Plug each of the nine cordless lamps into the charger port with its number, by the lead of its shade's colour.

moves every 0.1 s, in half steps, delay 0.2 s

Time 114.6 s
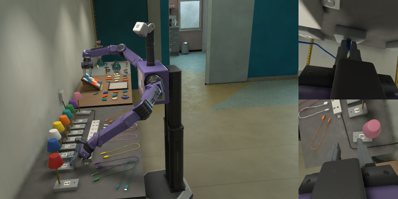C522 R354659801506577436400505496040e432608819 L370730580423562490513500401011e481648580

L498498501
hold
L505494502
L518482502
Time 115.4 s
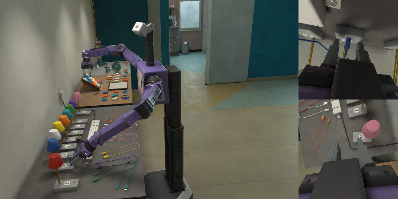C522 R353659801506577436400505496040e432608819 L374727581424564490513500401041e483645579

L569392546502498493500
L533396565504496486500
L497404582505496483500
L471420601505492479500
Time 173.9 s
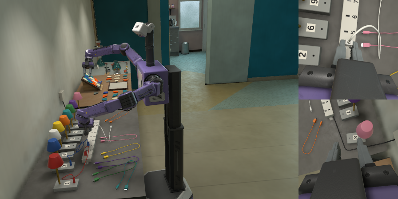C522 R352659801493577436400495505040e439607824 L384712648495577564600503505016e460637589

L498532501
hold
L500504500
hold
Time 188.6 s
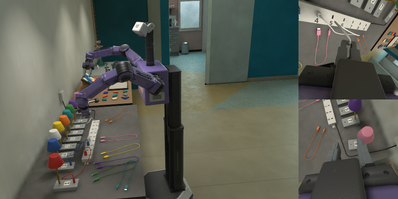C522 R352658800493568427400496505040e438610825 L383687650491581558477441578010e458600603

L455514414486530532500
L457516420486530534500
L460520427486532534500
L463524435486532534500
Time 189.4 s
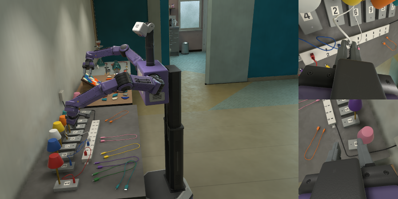C522 R352658800493568427400496505040e438610825 L367693622479583551531456584010e456614597

L481538462484532533500
L483544468484530533500
L486552471483530531500
L488564477481530532500
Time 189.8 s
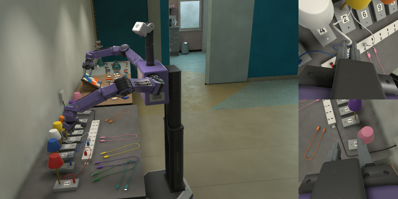C522 R352658800493568427400496505040e438610825 L363699615473583548553471580010e455620595

L489580481481532532500
L492596484483528529500
L495606487486522522500
L497598491490514514500
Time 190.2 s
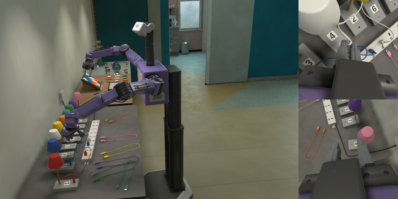C522 R352658800493568427400496505040e438610825 L361710611466583545570490570010e454628594

L499578496
L499548498
L501524502
hold
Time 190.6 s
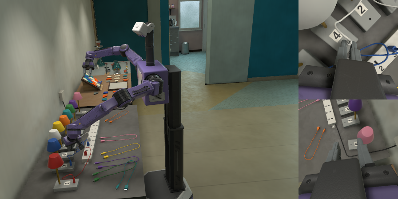C522 R352658800493568427400496505040e438610825 L361724610464582544576499565010e452636595

hold
hold
hold
hold
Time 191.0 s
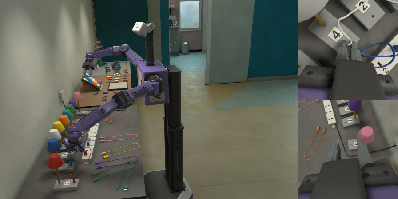C522 R352658800493568427400496505040e438610825 L361727610463582543576500565010e452638595

hold
L500498500501500502500
hold
hold
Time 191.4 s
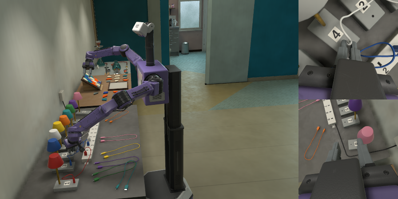C522 R352658800493568427400496505040e438610825 L361727610463582544576500565010e452638595

L501504497
L501506497
L501508497
L502510499
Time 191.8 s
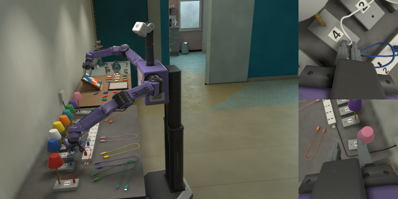C522 R352658800493568427400496505040e438610825 L361727610463582544576500565010e452638595

L500512500
L500516500
L500520500
L502526499
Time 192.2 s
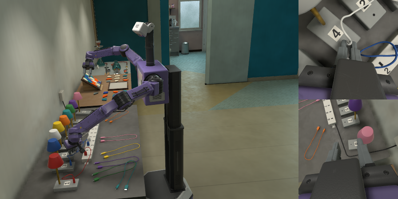C522 R352658800493568427400496505040e438610825 L361729610463582544576500565010e452639595

L502530499
L499534498
L499534498
hold
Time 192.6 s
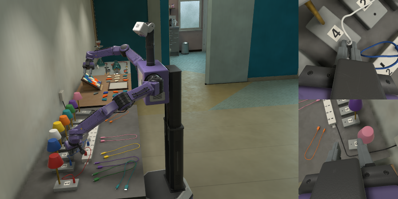C522 R353658801493568427400496505040e438610825 L361730610461581544576501565010e452641596

hold
hold
L501514497
L501506497496500495530
L502504499
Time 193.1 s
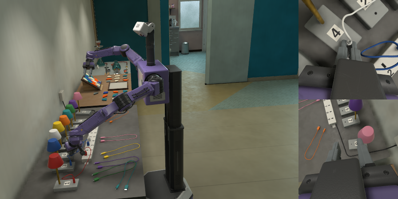C522 R353658801493568427400496505040e438610825 L361731610461581545576501565010e451642596

hold
hold
L499498498
L507484489
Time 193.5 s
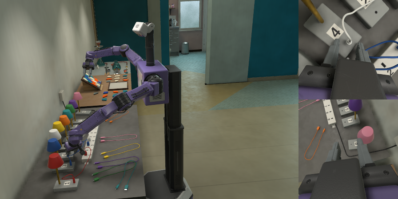C522 R353658800493568427400496505040e438610825 L361731610463582544576500565040e451641596

L516462480
L529430467499502503500
L539406459495506504500
L540388457489510506500e564428459
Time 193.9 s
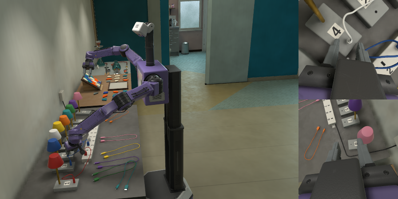C522 R352658800493568427400496505040e438610825 L362729608463582543576500565040e452639595

L539382461486514507500e568430464
L531386474478520510500
L525394487475526513500
L515408501471530514500
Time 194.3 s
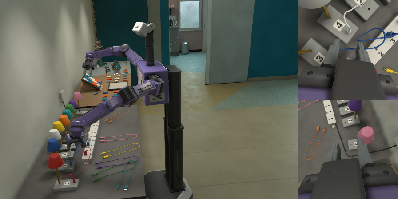C522 R353658800493568427400496505040e438610825 L369711601462583540579507560040e465625587

L508422512469532513500
L503436522467532514500
L499446528467530514500
L498452532469530513500
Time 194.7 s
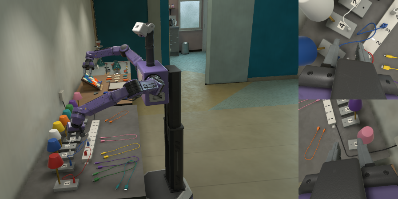C522 R353658800493568427400496505040e438610825 L371696601461586533587522544040e471616586

L501454534469530513500
L504456535469532513500
L507458538468532511500
L507460540468530511500
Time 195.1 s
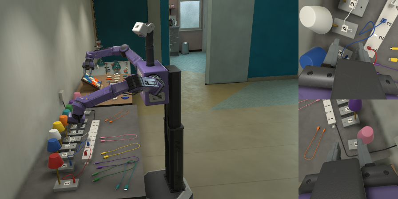C522 R352658800493568427400496505040e438610825 L371688605460588524590534526040e472611588

L509464544468530511500e511464513
L511468545467530514500
L513472549469532513500
L513476550468530511500
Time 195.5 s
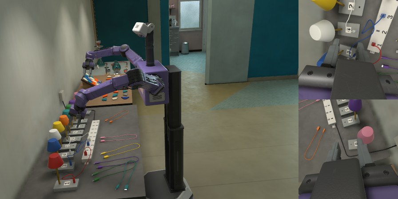C522 R352658800493568427400496505040e438610825 L372682612457589515590543503040e474604590

L514482552468530511500
L514488552468530511500
L513494550470528510500
L510498541477522508500
